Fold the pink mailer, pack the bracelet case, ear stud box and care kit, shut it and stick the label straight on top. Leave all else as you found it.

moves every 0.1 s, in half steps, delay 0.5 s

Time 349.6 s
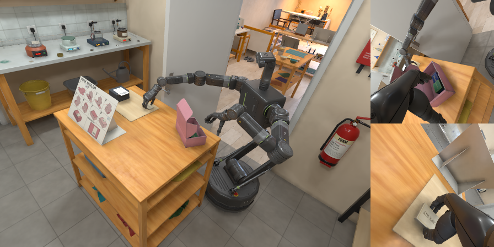C537 R453734605480597513437498422045t516517624i522578625m506575626r491540561l479539555e550679639 L567697505475597493535502406096t515512623i521395624m504394625r488393622l472397603e642678442

R532462459526514502500 L504498494
R547468447532516501500 L504500492
R564466442534516501500r500501499l500501499 L503500490
R581460446532516500500 L502498489
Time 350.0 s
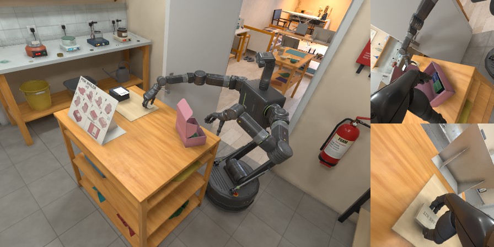C537 R453731606480597514437498422045t516516624i523577625m506575626r490540558l479540553e550676640 L567697505475597493534502406096t515512623i521395624m504394625r488393622l472397603e642677442

R593456457525514498500e514426497 L505498490
R600454465516510498500r500502499e520432510 L505498490
R603456473510504499500e522442520 L503498490
R607456478504502499500e526448531 L501498491
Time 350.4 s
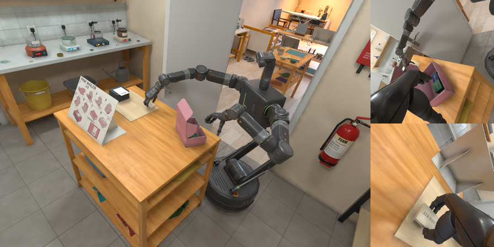C537 R460724598481593532431511429045t516516624i523577625m506575626r490541557l478541552e551664640 L567697504475597493534502406096t515512623i521395624m504394625r488393622l472397603e643677442

R607456484e529454541 L503496490
R608460488495500498500e530460543 L506498492
R609460490491498499500t498521496e531466546 L503498490
R611460491489498500500e532472548 L503500490
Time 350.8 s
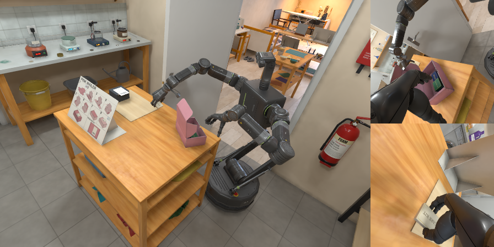C537 R477716591484587547426521437045t516516624i523577625m506575626r490542556l478542551e555650641 L568697502475597493534502406096t515512623i521395624m504394625r488393622l472397603e645678441

R609460490487498498500e532478548 L503498490
R609462490483498500500e531484546 L503498490
R609466485480498498500e530486544 L503498490
R610468483478498499500e529488541 L503496490
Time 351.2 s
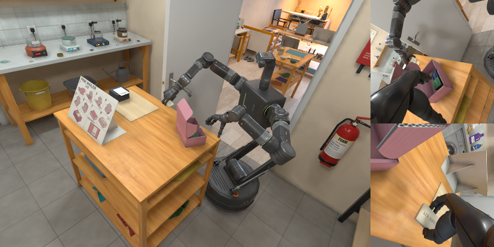C537 R498708588483587547426520436045t516516624i523577625m506575626r490543556l478542551e560642650 L568697500475597493534502406096t515512623i521395624m504394625r488393622l472397603e646678441

R610472474476500498500e525488529 L503496490
R605476466474502498500 L503498490
R592488447475506500500 L503498490
R574500427477512500500 L503498490
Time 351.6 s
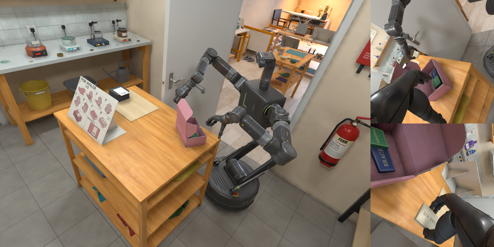C537 R518701586482591538426513434045t515516624i523577625m506575626r490543556l478542551e567638659 L568697498475597493534502406096t515512623i521395624m504394625r488393622l472397603e647678440

R545518410481520500500e469474405 L502498489
R514530400487526500500e463474377 L502498489
R486540399494530500500 L502498489
R470542402499530498500 L503498490
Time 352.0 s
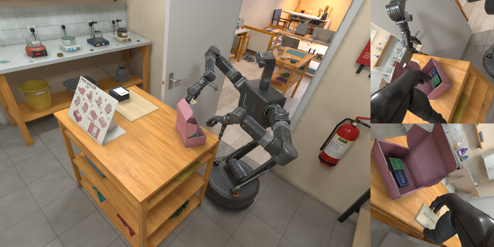C537 R539697580482595523426502432045t515516624i523577625m506575626r490543556l478542551e570635662 L569697496475597493534502406096t515512623i521395624m504394625r488393622l472397603e648678440

R460540410501530497500 L504498492
R458538422504528499500 L504498494
R460532435504524499500e490522404 L502498495
R467526448504518499500e496520421 L503498497
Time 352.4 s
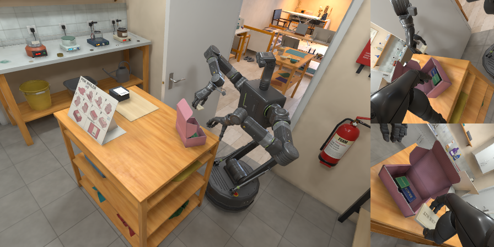C537 R546701562483597515418495443045t515516624i523577625m506575626r490543556l478542551e564631641 L569697493475597493535502406096t515512623i521395624m504394625r488393622l472397603e649678440

R479514471502512499500
hold
R499498503
hold
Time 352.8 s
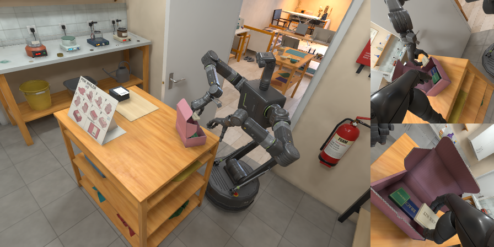C537 R538709545488597520408497461045t515516624i523577625m506575626r490543556l478542551e560635618 L569697491475597493534502406096t515512623i521395624m504394625r488393622l472397603e650678440

hold
hold
hold
hold
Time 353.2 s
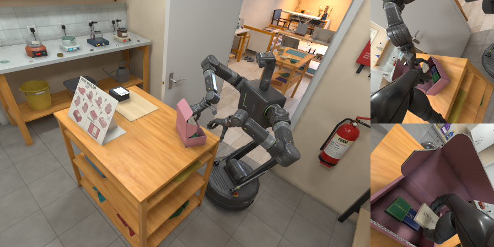C537 R535712539491597523405499467045t515516624i523577625m506575626r490543556l478542551e560637612 L569697491475597493535502406096t515512623i521395624m504394625r488393622l472397603e651678440

R501498504
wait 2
R499520503
R496540501e483534495
R496558501e477552493 L501498502
R497560503e478552493
R501556502
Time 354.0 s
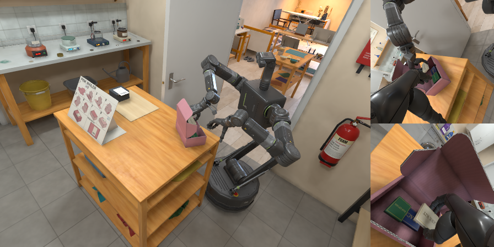C537 R535712539491597522406498467045t515516624i523577625m506575626r490543556l478542551e560637612 L569697491475597493534502406096t515512623i521395624m504394625r488393622l472397603e651678440

R503546503
R503534501
R501526504e489530500
R501514502e493522498
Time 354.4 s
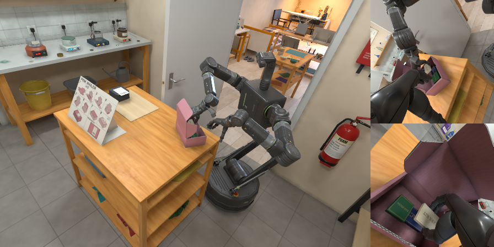C537 R534720539491597522406499467045t515516624i523577625m506575626r490543556l478542551e556645611 L569697491475597493535502406096t515512623i521395624m504394625r488393622l472397603e651678440

hold
hold
hold
Rt499516498i500498500m500485496
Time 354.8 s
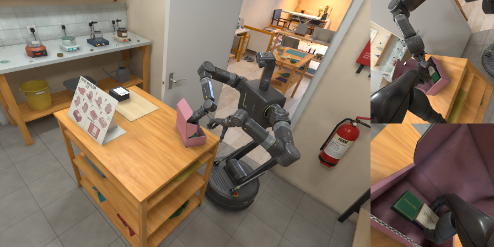C537 R534729539491597522406499467045t515516624i523577625m506575626r490543556l478542551e554650609 L570697491475597493534502406096t515512623i521395624m504394625r488393622l472397603e651678440

Rt500505500i500499500m500495499
Rt500499500i500501500m500501500
Ri500502500
Rt500499500i500503500m500502500
Rt500498500i500503500m500502500
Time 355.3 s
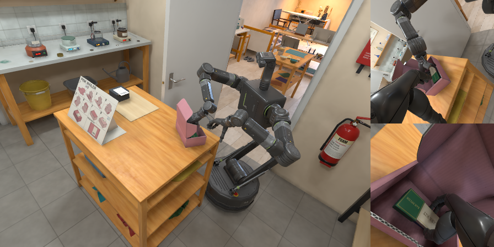C537 R534730539491597522406498467045t515516624i523577625m506575626r490543556l478542551e554651609 L569697491475597493534502406096t515512623i521395624m504394625r488393622l472397603e651678440

Rt500495500i500506500m500507500r500499501l500499501
Rt500494500i500506500m500509500r500499502l500500503
Rr500498506l500499504
Rt500498500r500499504l501497504
Rm501500499r500497504l501498505
Rr500498503
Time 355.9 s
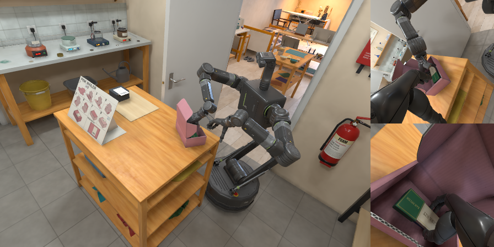C537 R534730539491597522406498467052t515512624i524580625m506578626r490543556l478542551e554651609 L569697491475597493534502406096t515512623i521395624m504394625r488393622l472397603e651678440

Rr500499503
Rl500500502
Rr500500502
Rr500501502
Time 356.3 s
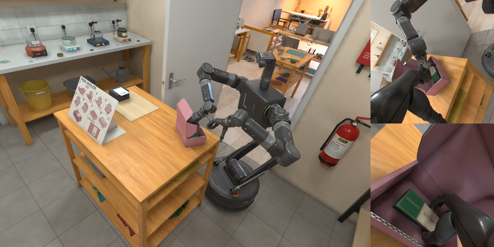C537 R534730539491597522406498467063t515507625i524585625m506586626r490541561l478539556e554651609 L569697491475597493534502406096t515512623i521395624m504394625r488393622l472397603e651678440

R501486502
R501466504
R501444504
R501430504
R503430501
